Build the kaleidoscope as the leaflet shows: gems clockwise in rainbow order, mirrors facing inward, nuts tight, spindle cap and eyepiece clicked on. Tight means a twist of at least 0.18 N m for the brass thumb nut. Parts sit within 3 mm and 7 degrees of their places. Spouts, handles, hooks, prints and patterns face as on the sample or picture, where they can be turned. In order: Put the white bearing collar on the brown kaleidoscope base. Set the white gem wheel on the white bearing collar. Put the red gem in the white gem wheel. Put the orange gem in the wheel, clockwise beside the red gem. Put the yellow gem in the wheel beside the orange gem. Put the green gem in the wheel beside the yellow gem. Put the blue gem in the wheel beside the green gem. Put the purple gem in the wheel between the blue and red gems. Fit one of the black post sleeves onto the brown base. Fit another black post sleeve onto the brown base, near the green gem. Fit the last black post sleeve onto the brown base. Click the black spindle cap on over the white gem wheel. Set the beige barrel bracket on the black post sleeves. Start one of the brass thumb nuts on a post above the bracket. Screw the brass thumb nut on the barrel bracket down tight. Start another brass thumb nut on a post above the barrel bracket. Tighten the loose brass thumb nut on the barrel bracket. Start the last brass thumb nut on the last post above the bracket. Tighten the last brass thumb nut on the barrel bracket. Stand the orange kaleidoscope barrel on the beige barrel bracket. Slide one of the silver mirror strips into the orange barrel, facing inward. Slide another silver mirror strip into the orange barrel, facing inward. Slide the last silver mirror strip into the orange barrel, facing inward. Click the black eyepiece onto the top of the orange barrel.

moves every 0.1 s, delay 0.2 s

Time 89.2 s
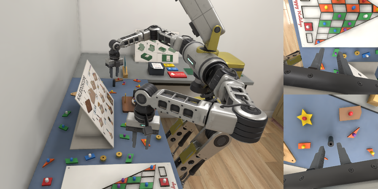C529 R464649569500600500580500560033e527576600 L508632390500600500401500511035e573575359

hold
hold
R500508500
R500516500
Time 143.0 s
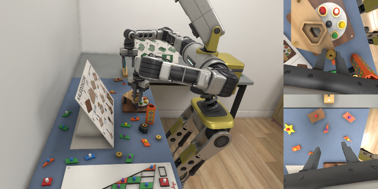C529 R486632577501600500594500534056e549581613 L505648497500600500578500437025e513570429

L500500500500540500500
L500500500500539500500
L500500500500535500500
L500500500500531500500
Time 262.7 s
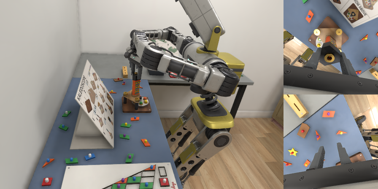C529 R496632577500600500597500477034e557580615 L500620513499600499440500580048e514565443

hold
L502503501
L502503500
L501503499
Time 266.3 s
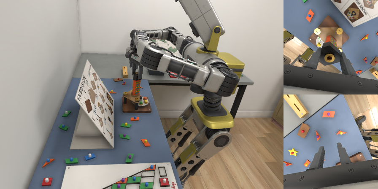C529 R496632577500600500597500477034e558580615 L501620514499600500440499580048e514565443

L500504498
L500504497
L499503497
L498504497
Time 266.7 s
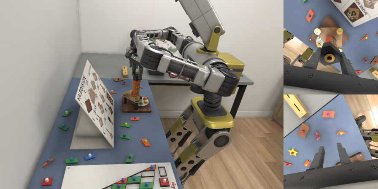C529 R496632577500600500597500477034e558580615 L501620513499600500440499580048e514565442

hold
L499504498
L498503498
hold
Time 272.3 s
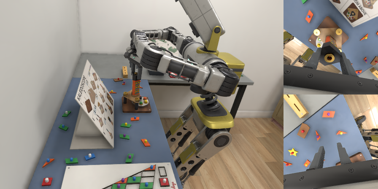C529 R496632577500600500597500477034e558580615 L500620513499600500440499580048e514565442

L500503500500504499500
L501503501
L501503502500499500500
L501503501500497500500
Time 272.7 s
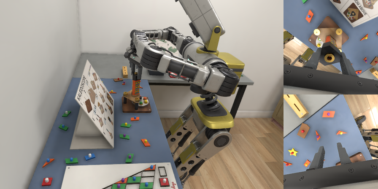C529 R496632577500600500597500477034e558580615 L500620513499600500441500581048e514565443

hold
L501504500501500499500
L500503500500503499500
L500503499
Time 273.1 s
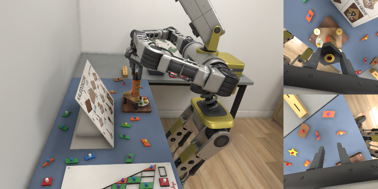C529 R496632577500600500597500477034e558580615 L501620514499600499439500580048e514565443

L501503499500500500500
L501504498500497500500
L499503498500497499500
L499503498500500499500
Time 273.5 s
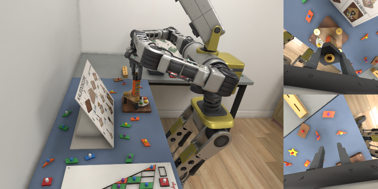C529 R496632577500600500597500477034e558580615 L501620513499600500441499581048e514565443

L499504499500503499500
hold
L500503500
L500503501500498499500
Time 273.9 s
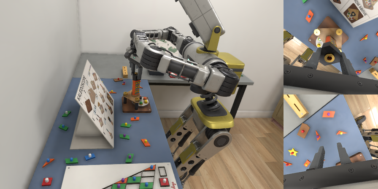C529 R496632577500600500597500477034e558580615 L500620513499600500441499580048e514565442

L500503502500497499500
hold
L500504501500502500500
L500504501500504500500
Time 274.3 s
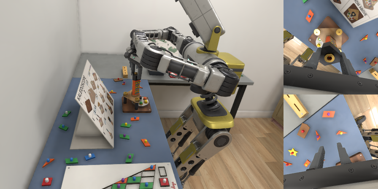C529 R496632577500600500597500477034e558580615 L500620513499600500439500579048e514565443

L501503502
L501503502500499499500
L502503502501497499500
hold
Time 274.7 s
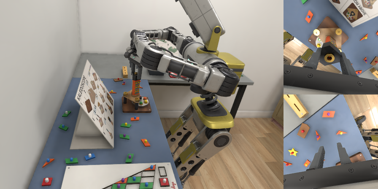C529 R496632577500600500597500477034e558580615 L500620514499600499441500581048e514565443

L501503501501501499500
L501503500500503499500
hold
L501504500501500500500
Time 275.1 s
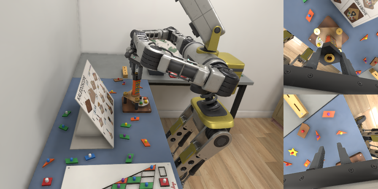C529 R496632577500600500597500477034e558580615 L501620514499600499440500580048e514565443

L501503500501497499500
L501503499500497499500
L500503498500500499500
L500504498500503499500
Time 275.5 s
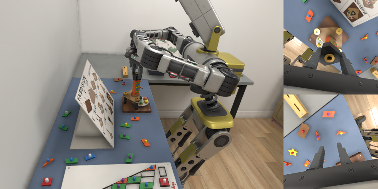C529 R496632577500600500597500477034e558580615 L501620514499600500440499580048e514565443

L501503499500503499500
L500503498
L500504498500498500500
L499504499500496500500
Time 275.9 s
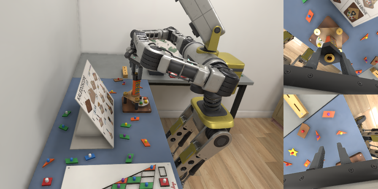C529 R496632577500600500597500477034e558580615 L501620513499600500441499581048e514565442

L499503499499499499500
L499503499499503499500
L499504499499504499500
L499504500499501499500
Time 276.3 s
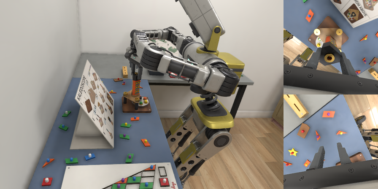C529 R496632577500600500597500477034e558580615 L500620513499600500439499579048e514565442

L500503500500498499500
L501503500500496499500
L500504501500498499500
L500504501500502500500
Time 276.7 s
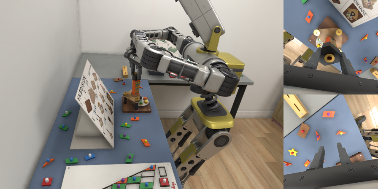C529 R496632577500600500597500477034e558580615 L500620513499600500441499580048e514565442

L500503502500504500500
hold
L500503502500499499500
L501503502501496499500
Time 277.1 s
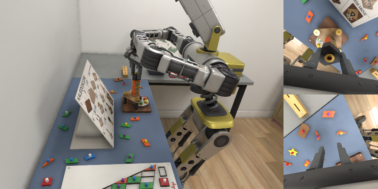C529 R496632577500600500597500477034e558580615 L500620513499600500441500581048e514565443

L501503502
L501504502501501499500
L502504502500503499500
L502503502500503500500
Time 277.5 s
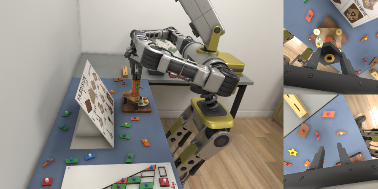C529 R496632577500600500597500477034e558580615 L500620514499600499439500579048e514565443

hold
L500503501
hold
L500503501501500499500
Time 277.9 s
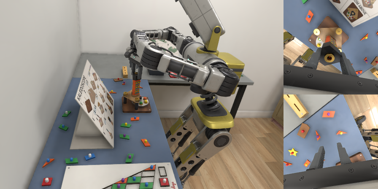C529 R496632577500600500597500477034e558580615 L501620514499600499441500581048e514565444

L501502501502499498500
L501501500502497498500
L500501500
hold
hold
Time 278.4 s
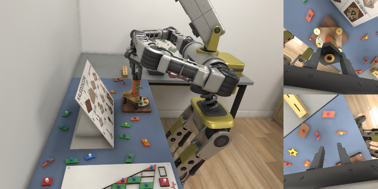C529 R496632577500600500597500477034e558580615 L501620514500600500440500580048e514566443

hold
hold
L500501499500501500500
L500503498500501501500
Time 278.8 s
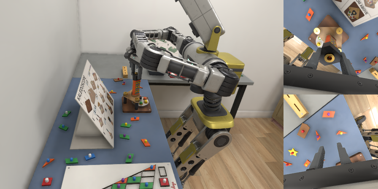C529 R496632577500600500597500477034e558580615 L501620514501600501439500579048e514566443

hold
hold
hold
L500504501
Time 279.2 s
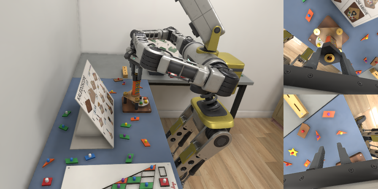C529 R496632577500600500597500477034e558580615 L501621513500600501440499580048e514566442

L500507500
L500509500
L500513500
L500516500
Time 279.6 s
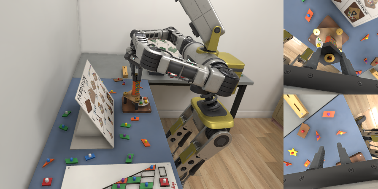C529 R496632577500600500597500477034e558580615 L501621513500600500440499580048e514566442

L500518500
hold
hold
L500512500
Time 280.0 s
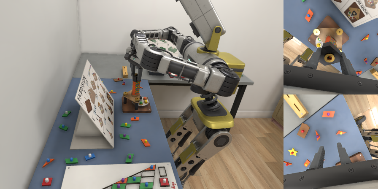C529 R497632577500600500597500477034e558580615 L501622513499600500440500580048e514567443

L500506500
L500503500
L500500500
hold
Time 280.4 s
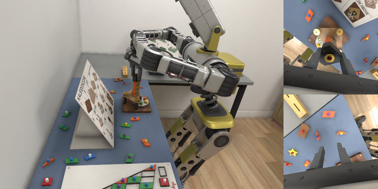C529 R496632577500600500597500477034e558580615 L501622513500600500440500580048e514567443

hold
hold
L501500500500500500510
L501500500500500500509
hold
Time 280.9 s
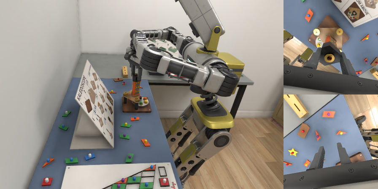C529 R496632577500600500597500477034e558580615 L501621513500600500440500580049e514567442

hold
L499495500
L500486500
L500479498
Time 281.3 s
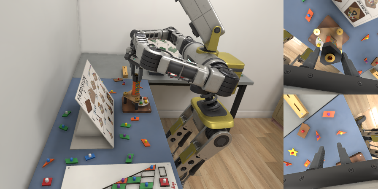C529 R496632577500600500597500477034e558580615 L501621513500600500440500580057e514566442

L501475492500497500500
L502481478500492500500
L504494459499485500500
L505504446500481500500
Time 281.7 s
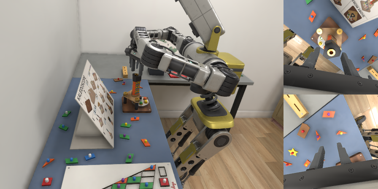C529 R496632577500600500597500477034e558580615 L501612511500600501437499578057e515562441

L506509442500479499500
L507512442500478499500
L506514442500478499500
L506516442499479500500
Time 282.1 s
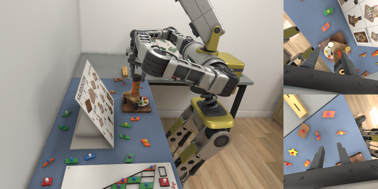C529 R496632577500600500597500477034e558580615 L503614488500600500418499557057e515561420

L506518442499479500500e524506448
L506521446499480499500
L505523452500483499500
L504523464500487500500
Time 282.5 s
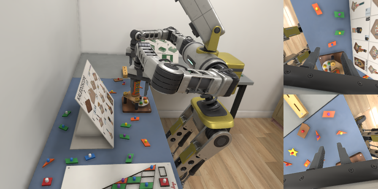C529 R496632577500600500597500477034e558580615 L505621463499600500404499528057e523565396

L502519478500492500500
L501514489499496500500
L500510496
L500505499
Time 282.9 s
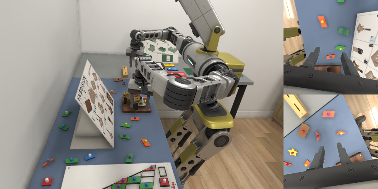C529 R496632577500600500597500477034e558580615 L507630450500600501401500512057e532570382

L500502500
hold
hold
hold
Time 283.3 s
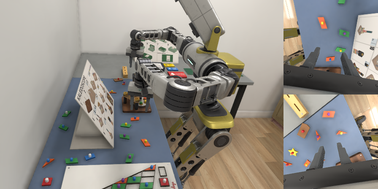C529 R496632577500600500597500477034e558580615 L507632449500600500401500511057e532571382

hold
hold
hold
hold
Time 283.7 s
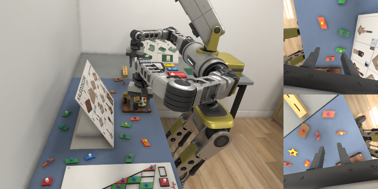C529 R496632577500600500597500477034e558580615 L507632449500600500401500511057e532571382

hold
hold
hold
hold
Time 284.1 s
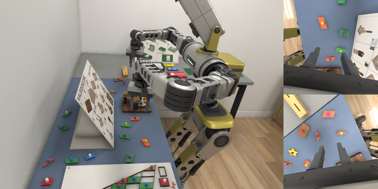C529 R496632577500600500597500477034e558580615 L507632449500600500401500511057e532571382

done
